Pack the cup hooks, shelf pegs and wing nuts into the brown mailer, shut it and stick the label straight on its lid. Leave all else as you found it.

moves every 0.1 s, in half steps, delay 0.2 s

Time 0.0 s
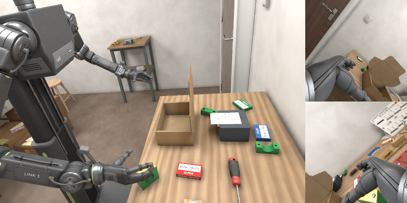C530 R471612362572513568569502427081t513490603i518589604m503590605r489590602l476588586e359572354 L468610511528509404405487471081t513510603i518411604m503411605r489410602l476412586e372567562

hold
Lm500501500
Li498500500m500516499r500509501l500502501
Li497500500m500537488r500536496l502520506
Li496500500m501547468r502554473l505545497
Li497500500m502536463r502544457l506552473
Lm501516473r502521462l504533460
Li499500500m501504488l502511468
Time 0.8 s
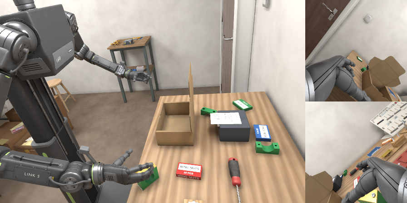C530 R471612362572513568569502427081t513490603i518589604m503590605r489590602l476588586e359572354 L468610511528509404405487471065t513510603i514411604m504455585r490457588l479446589e372567562

Lm500501494l500500488
Lm500500496r500500498l501500498
Rm500499500 Lm500500497r500500498l500500498
Ri498500500m500484499r500491501l500498501 Ll500500498
Ri496500500m500463488r500464495l502480506 Lr500500498
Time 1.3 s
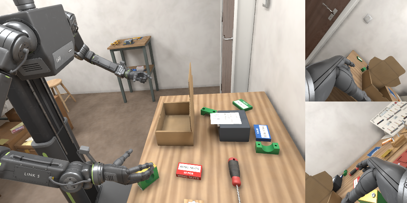C530 R471612362572513568569502427081t513490603i518589604m503590605r489590602l476588586e359572354 L468610511528509404405487471061t513511603i513411604m505463563r491467559l482468552e372567562

Ri496500500m501453468r502446473l505455497 Ll500499499
Ri497500500m502464463r502456456l506448473
Rm501484473l504467460 Lr500499499
Rm501496488l501489468
Rm500499494l500500488
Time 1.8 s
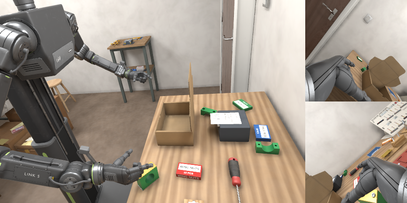C530 R471612362572513568569502427061t513490603i513589604m505537569r491533564l482532565e359572354 L468610511528509404405487471061t513511603i513411604m505463562r491467556l482467550e372567562

Rm500500496r500501495l500500496
R504500500499506507500t500505501i500496501r500501496l501501498
R516500500500514516500
R529498502498524529500t500505501i500495501
R540494502498534540500t500504501i500496501
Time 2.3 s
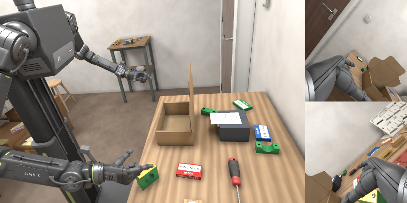C530 R472613362574515566566504425056t513493604i513585605m505537563r491534556l482533550e358573355 L468610511528509404405487471061t513511603i513411604m505463562r492466556l482467550e372568562

R549492505496544550500t500512502i500488502m500500499r500500499l500500499
R557492507492548555500t500503500i500497500r501500500l500499500e554588640
R562498513490552559500t500506501i500493501r500500499e592584643
R570506518489554557500t501517500i501483500m500500498r500500498l500500498e623566616
R574516525485558555500t500501500i500498500m500499500r499500500l500501500e641544583
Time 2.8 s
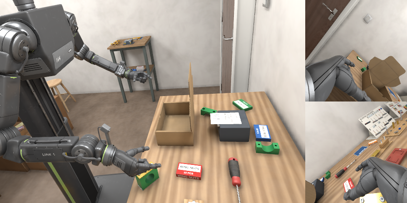C530 R483613362579544542537519409044t513501605i513577606m505537562r492534555l482532550e365588377 L468610511528509404405487471061t513511603i513411604m505463562r492466556l482467550e372567562

R577524530480562550500t500508500i500492500m500500499r500500499l500501499e651522555
R568536535475564542500t499489498i499513498m500500502r500500501l500500501e645508553
R555546540473564529500m500500501r500500501e632498570 L497498499
R537550541473556518500e604494574
R519548538476544507500
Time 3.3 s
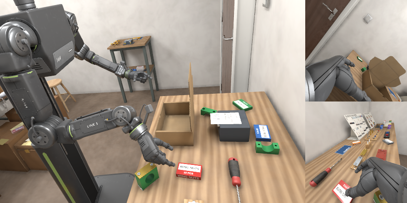C530 R497621367569573501489511401040t512503605i513576606m505537562r492534555l482533550e394593392 L468611511528509404405487471061t513511603i513411604m505463562r492466556l482467550e372567562

R506538527484530500500t500498500i500501500
hold
hold
hold
hold
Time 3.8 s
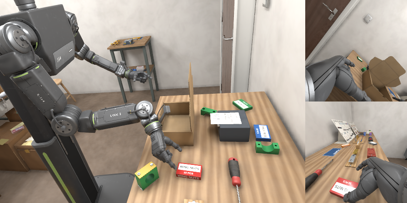C530 R500628372565573478468500405047t512499604i513580605m505537562r491534555l482533550e404592401 L468611511528508404405487471061t513511603i513411604m505463562r492466556l482467550e372567562

R499500498
R501504497
R511516496
R522532494500498500500
R526552492
R521562493500498500500t500503500i500496500
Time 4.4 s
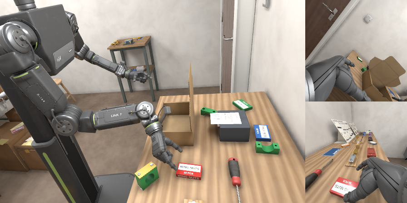C530 R501629372565573478468500405047t512499604i513580605m505537562r491534555l482533550e406592401 L468611511528508404405487471061t513511603i513411604m505463562r492466556l482467550e372567562

R511560496500498500500t500505500i500494500
R503546498i500494500
R499528498t500505500i500494500
R497512499t500504500i500494500
Rt500504500i500494500
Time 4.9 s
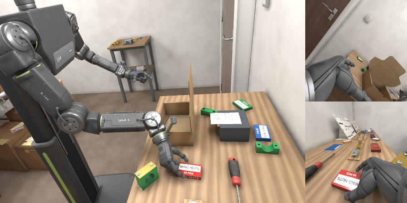C530 R505640371565573478469500405040t512503604i513574605m505537562r491534555l482533550e411590401 L468611511528509404405487471061t513511603i513411604m505463562r492466556l482467550e372567562

Rt500504500i500494500
Rt501500500i500499500
Rt500505500i500495500
Rt500511500i501489499m500500497r500500498l501500498
Rt500516499i501485498
R498498497r500500497
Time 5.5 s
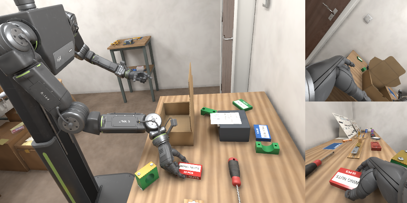C530 R505642371565573479469500405032t513507605i513567605m505537561r491534554l482533549e411590401 L468611511528508404405487471061t513511603i513411604m505463562r492466556l482467550e372567562

Rt501517498i502484498m500500497l501500498
Rr500500498
Rm501500497r500500498l500500498
Rt501515498m501500497r500500498l500500498
hold
Rm500500498r500500498l500501498
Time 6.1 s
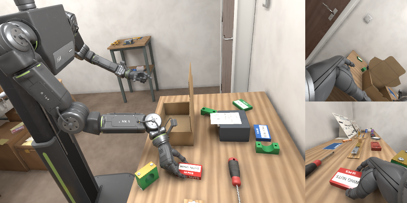C530 R505642371565573479469500405031t513508604i513567606m506537556r492534551l482533546e411590400 L468611511528508404405487471061t513511603i513411604m505463562r492466556l482467550e372567562

R495480498501492502500
R490452499500478504500i501484497m500501498r500501498
R475420509499458507500e422520468
R455396530499440510500e397520452
R442390560495426512500e390514443
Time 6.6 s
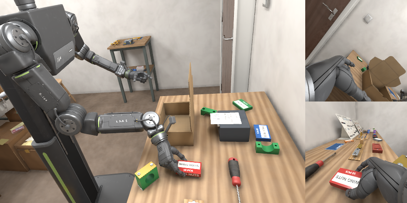C530 R503635371565575486479499402032t512508604i513566605m506538553r492534548l482534544e405592398 L468611511528508404405487471061t513511603i513411604m505463562r492466556l482467550e372567562

R437396588494418513500r500501499l500501499e399504440
R448414612493416516500e428498442
R465434628493416516500e463492447
R488454638491414517500e504492454
R515472643491414517500e542490465
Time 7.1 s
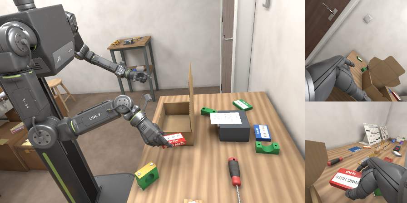C530 R492615390555581517535496406032t512508604i513566605m506538553r492535547l482535543e387593387 L468610511528508404405487471061t513511603i513411604m505463562r492466556l482467550e372567562

R540490640491416517500e578488476
R562504635491420517500
R566510617491430517500
R558510594494442513500
R539506561496462509500
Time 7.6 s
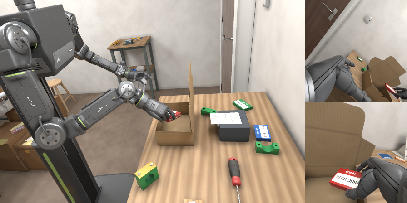C530 R500614420528589536581498441032t512508604i513566605m506538553r492535547l482535543e402591383 L468611511528509404405487471061t513511603i513411604m505463562r492466556l482467550e372567562

R518502531 L496498498
R506498510501492502500
hold
R499498498
R499500498
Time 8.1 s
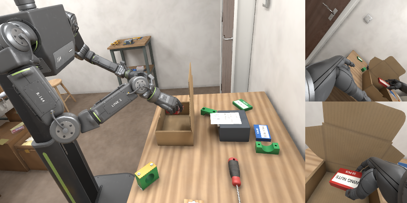C530 R505615428518591538590500456032t512508604i513566605m506538553r492535547l482535543e410589384 L468611511528508404405487471061t513511603i513411604m505463562r492466556l482467550e372567562

hold
hold
R499512498
R498534497
R500562496
R500584496
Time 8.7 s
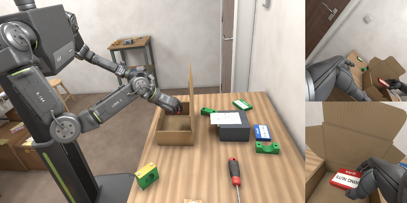C530 R505617428518591538590500456032t512508604i513566605m506538553r492535547l482535543e410589384 L468611511528508404405487471061t513511603i513411604m505463562r492466556l482467550e372567562

R500592496
R498592497e497504511
R496578498
R497558499t502516499i501486498r500501500
R497536499t501508500i500493499
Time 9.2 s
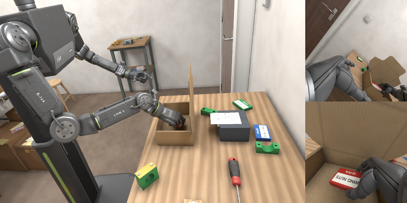C530 R505635428518591538590500456032t512508604i513566605m506538553r492535547l482535543e408590387 L468611511528509404405487471061t513511603i513411604m505463562r492466556l482467550e372567562

R497518499t499500500i500501500r500499500
Rt499499500r500499500
Rt500498500i501501500
Rt500498500i500501500
Rt500497500i500503500
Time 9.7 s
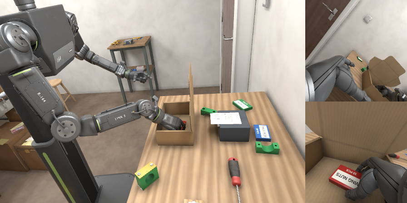C530 R505640428518591538590500456035t512505604i513568605m506538553r492535547l482535543e408590388 L468611511528509404405487471061t513511603i513411604m505463562r492466556l482467550e372567562

Rt501495500i500508500m500499504r500500502l500498502
Rt501497500i500507500m500500505r500499505l500498505
Rm500500505l500500504
Rm499500505l500500502
Rt500501500m499499504r500500502l500500501
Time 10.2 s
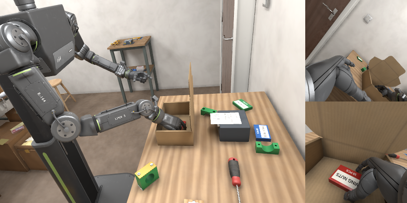C530 R505640428518591538590500456043t513501604i513576605m506537557r492534551l482533547e408590388 L468611511528508404405487471061t513511603i513411604m505463562r492466556l482467550e372567562

Rm500499503l500500501
Rm500500502r500500503l501499503
hold
Rl500500501
hold
R499494498 L498498505501498497500t500497501i500503501
R497472499505498502500l501500501 L499500531505492493500t500495501i500504501
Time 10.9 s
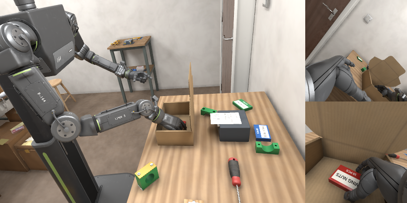C530 R505640428518591538590500456042t513502604i513576605m505537562r492534555l482533550e408590388 L468611511528508404405487471061t513511603i513411604m505463562r492466556l482467550e372567562

R493444499514496504500 L502504561510484485500i500504501
R482414501524494505500 L503510595517466481500t500495501i500506501
R465394504531492506500 L508514620524452482500t500495501i500506501
R437390506536488498500e455492436 L515508636529438495500t500482502i500518502m500500498r500500498l500500499
R411398509536484491500 L523500646531432510500t500498500i500502500m501500500r500500499l500501500
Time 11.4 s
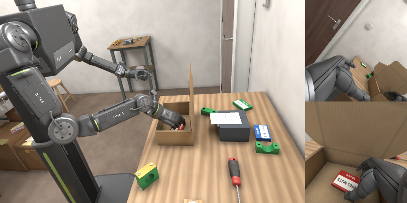C530 R503628428515586548591507459042t513502604i513576605m505537562r492534556l483533550e407589383 L470612525544513411410499456050t513504605i513419606m505463562r492466556l482467550e367570558

R393416514531482482500 L531488648530432524500t500488501i500512501m500500499r500500498l500500499
R391432518524484477500 L535480648531436538500t500506498i500492498m500500501r500500501l500500501
R405448519515486478500 L543474648529440548500t500496500i500504500m499500500r501500500l501500500
R427460516509490483500 L544474647530444552500t501488499i501512499m500500497r500500498l501500498e545446571
R457474509506494490500 L544476643530450552500t500505499i500495499m500500501r500500501l501500500
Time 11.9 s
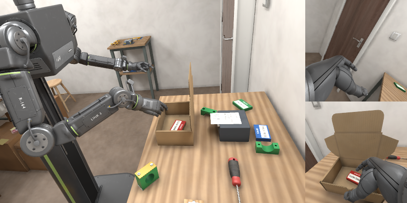C530 R483610432518573566595504470042t513502604i513576605m505537562r492534556l483533550e389588371 L478611558572541444439500421039t513496605i513425606m505463562r492466555l482467550e363568557

R480488505 L543478632528458549500l500500501
L535484611523468540500m500500502r500500502
L528488585517478530500
L513492552
hold
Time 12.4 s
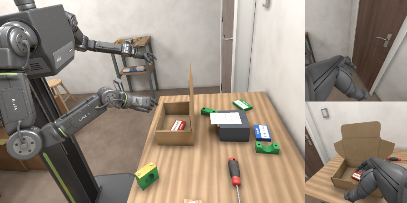C530 R478607434519571568596500472042t513502604i513576605m505537562r492534556l483533550e384588370 L486609585566571473463499407045t513500604i513421605m505463562r492466556l482467550e377555572

R496498498
hold
L499498498
hold
B500501497
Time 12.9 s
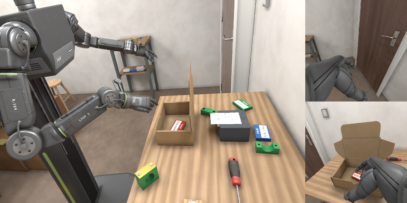C530 R478607433519571568596500473042t513502604i513576605m505537562r492534556l483533550e384588370 L486609588564573477465500406046t513501604i513421605m505463562r492466556l482467550e379554573

B501504490
B503507481
B505511471
B507515461
B508518452
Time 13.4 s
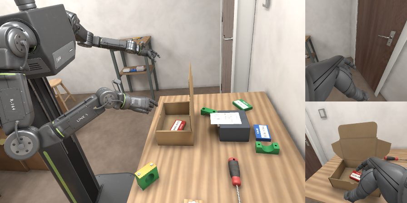C530 R478607430523571567594500467042t513502604i513576605m505537562r492534556l483533550e380588372 L495608584563573473460500408046t513501604i513421605m505463562r492466556l482467550e387554575

B509520445
B510523439
B511525433
B512527428
B513528424
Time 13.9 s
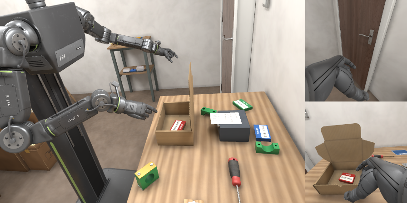C530 R477607420535571561587500450042t513502604i513576605m505537562r492534556l483533550e371588380 L523609568556573462444500417046t513501604i513421605m505463562r492466556l482467550e411554579

B514529422
B514529421
B514529421
B513528422
B513527425
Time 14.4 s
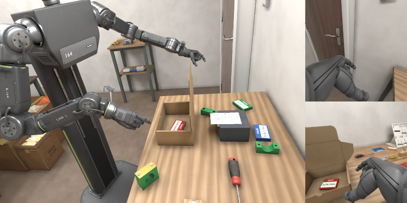C530 R471607405552571548568500427042t513502604i513576605m505537562r492534556l483533550e359588397 L559609533543573447422500438046t513501604i513421605m505463562r492466556l482467550e454554577

B512526429
B511525434
B510522440
B509520447
B507517454
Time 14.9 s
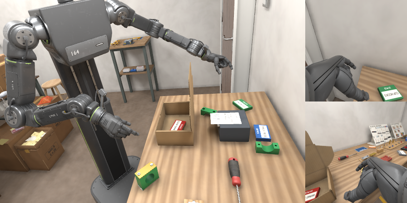C530 R461607392563571531544500410042t513502604i513576605m505537562r492534556l483533550e351588420 L583609489525573437407500463046t513501604i513421605m505463562r492466556l482467550e499554559

B506513463
B504510473
B502507483
B501503492
hold
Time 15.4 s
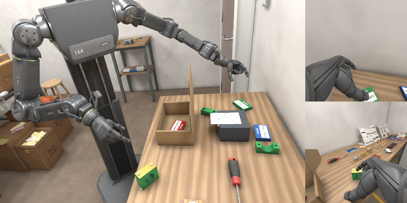C530 R456607387567571523532500405042t513502604i513576605m505537562r492534556l483533550e350588429 L589609468517573434403500475046t513501604i513421605m505463562r492466556l482467550e515554548

hold
hold
hold
hold
R498502501 L498500501
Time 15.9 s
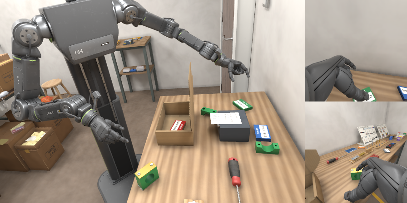C530 R456607387567571522531500405042t513502604i513576605m505537562r492534556l483533550e350588429 L589609467517573434403500476046t513501604i513421605m505463562r492466556l482467550e515554548

R497512502e500514500 L497510502e500514500
R496528500e500530500 L496528500e500530500
R496548500e500546500 L496546500e499548498
R497560499e499552503 L497560499e498560497
R498564501e499554503 L498562501e498562497
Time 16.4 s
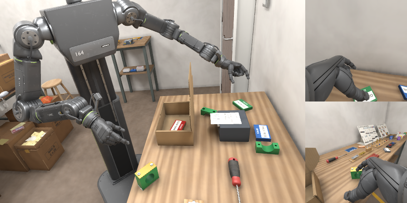C530 R456611387567571522531500405042t513502604i513576605m505537562r492534556l483533550e350592430 L589613467517573434403500476046t513501604i513421605m505463562r492466556l482467550e515558548

R498558501e501554502 L498556501e499558498
R497552502e500554500 L498552501e500554500
R496548500e500554500 L496546500e501550502
R496536500e500552496 L496536500e503542505
R497520499
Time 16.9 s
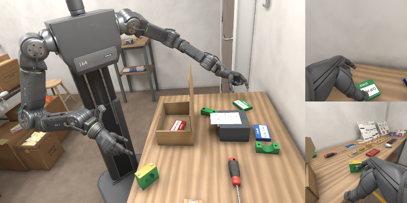C530 R456624387567571522531500405042t513502604i513576605m505537562r492534556l483533550e350603430 L589626467517573434403500476046t513501604i513421605m505463562r492466556l482467550e515570547

hold
R498502501
hold
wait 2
L497514490500498500500
L495530480
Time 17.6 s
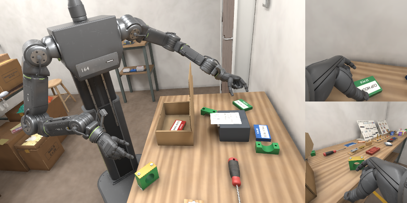C530 R456626387567571522531500405042t513502604i513576605m505537562r492534556l483533550e350608429 L589628467517573434403500476046t513501604i513421605m505463562r492466556l482467550e515573548

L495548475500498500500
L495558480500498500500t500496500i500504500
L496556489t500494500i500506500
L495546496t500494500i500506500
L496528500t500495500i500506500
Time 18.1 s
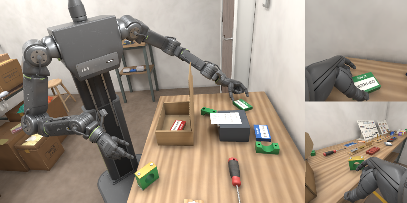C530 R456626387567571522531500405042t513502604i513576605m505537562r492534556l483533550e350608429 L588637464517573434403500474044t513499604i513423605m505463562r492466556l482467550e513582542

Lt500495500i500506500
Lt500496500i500506500
Lt500496500i500506500
Lt500498500i500503500
L497498499t500492500i500508500m500500498r500500498l500500499
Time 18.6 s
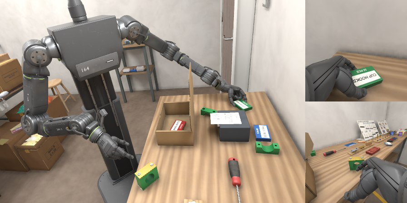C530 R456626387567571522531500405042t513502604i513576605m505537562r492534556l483533550e350608429 L588642463517573434403500474033t513493604i513431605m505463562r492466556l482467550e512585540

L493490508495502498500t500486499i501514498m500500497l500500498
L483474523485510497500t500484499i501515498r500500497l501500498
L461460549470520496500t501483498i502516497m500500497l501500498
L437448575455530493500r500500498l501500498
L413444593444538490500m500500497r500500498
L394442601439542486500i501515498r500500498l500500498
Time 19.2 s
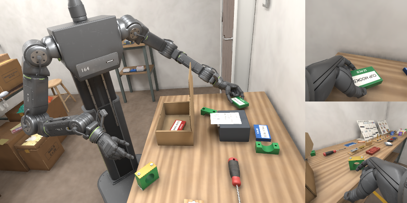C530 R456626387567571522531500405042t513502604i513576605m505537562r492534556l483533550e350608429 L583636469512563423401498483031t512492604i513433605m505463558r492466552l483467547e506581550

L381444598438544484500e392486568
L367446587439544482500m500500498r500500498l500500498
L357450567441542481500
L349452546444542479500i501516498m500500498r500500498l500499498
L347454518450538477500
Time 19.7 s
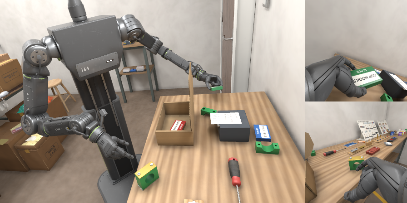C530 R456626388567571522531500405042t513502604i513576605m505537562r492534556l483533550e350607429 L558624487490525404401509513031t512491604i513432605m505463555r492467550l482467545e485578564

L346458488458536475500m500499498r500499499
L352462453471530473500
L362468422484524472500
L378472394499516473500r499499499l500499499
L398480372516510475500e466518489
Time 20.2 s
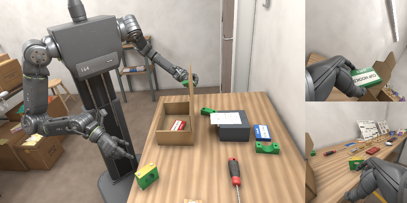C530 R456626388567571522531500405042t513502604i513576605m505537562r492534556l483533550e350608429 L529616485470504405409529529031t512491604i512432605m505462553r492466548l482466544e472580565

L420484355533504477500e490518487
L439490344551498480500
L460492344564494482500
L478494356574490485500r500499499
L495496377578486488500
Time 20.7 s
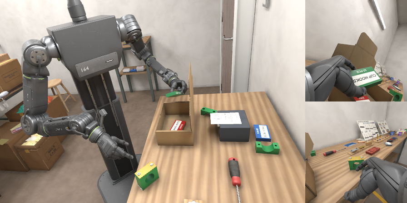C530 R456626387567571522531500405042t513502604i513576605m505537562r492534556l483533550e350607430 L510614454469532411416535542031t512491604i512432605m505462553r491465547l482465543e470584563

L504498401581484493500
L507500432582482495500
L504500463581484498500
L497498490572488498500
L488494511557490500500
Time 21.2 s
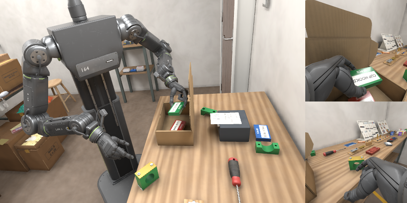C530 R456626387567571522531500405042t513502604i513576605m505537562r492534556l483533550e350608430 L510615434479577439412513546031t512491604i512432605m505462553r491464547l482465543e507584546

R497498502 L486492520539494501500
hold
hold
hold
hold
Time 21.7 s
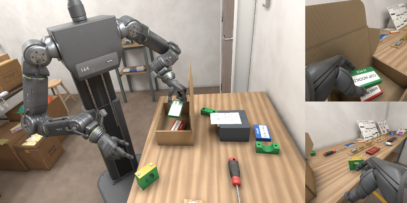C530 R456626387567571522531500405042t513502604i513576605m505537562r492534556l483533550e350607430 L509615436482590462410500544031t512491604i512432605m505462553r491464547l482465543e514586537

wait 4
L497498502
hold
hold
L499528503
L501558502500502500500
L501588502
L499600503t500484498e470520508
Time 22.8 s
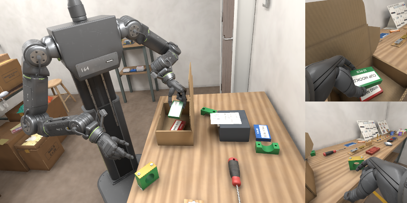C530 R456626387567571522531500405042t513502604i513576605m505537562r492534556l483533550e350607429 L509619436481591462410500544031t512491604i512432605m505462553r491464547l482465543e512586538

L499588503
L497568502t500488499i502513499
L497538502t501496500i501504500
L497518502t501501500i500499500
Lt500501500i499499500
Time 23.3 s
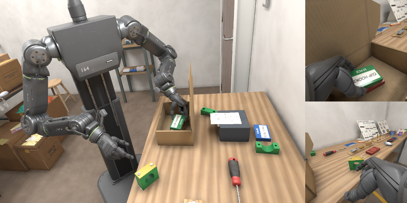C530 R456626387567571522531500405042t513502604i513576605m505537562r492534556l483533550e350607429 L509635436481590462411500545032t512491604i513432606m505462553r491464547l482465543e507590539

Lt500502500i499498500
Lt500502500i500498500
Lt500505500i500494500m500500501r500501501l500500501
Lt500505500m500501505r500502503
Lm500502506r500501505l500501503
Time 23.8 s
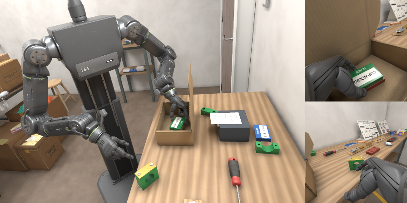C530 R456626387567571522531500405042t513502604i513576605m505537562r492534556l483533550e350607429 L509636436481591462411500545037t512495604i512428606m505462553r491465547l482465543e506591539

Li501498500m500501506l501503504
Lt501500500m500500505r500500502l501502505
Lr500499503
hold
Lm500500501r500500502l500500501
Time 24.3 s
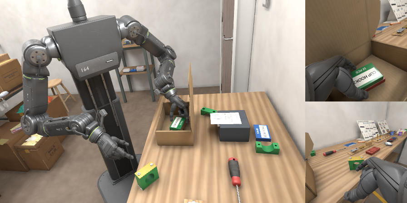C530 R456626387567571522531500405042t513502604i513576605m505537562r492534556l483533550e350607429 L509636436481591462411500545042t513498604i513423606m505464561r492466552l482468548e506591539

Lr500500501l500500501
hold
Lr500500501
L496488498498506504500t500503500i500497500
L489468493492518509500r500501501
L477436481485534518500
L464402470478546526500
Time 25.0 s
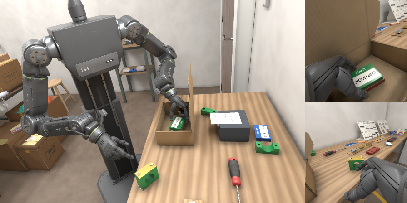C530 R456626387567571522531500405042t513502604i513576605m505537562r492534556l483533550e350607429 L508634436478590461412499548045t513500604i513421606m505464562r492466555l482467550e508589539

L456374458476554530500
L453356453474554531500
L457348448475550533500
L463342447477544532500
L475340448480536530500
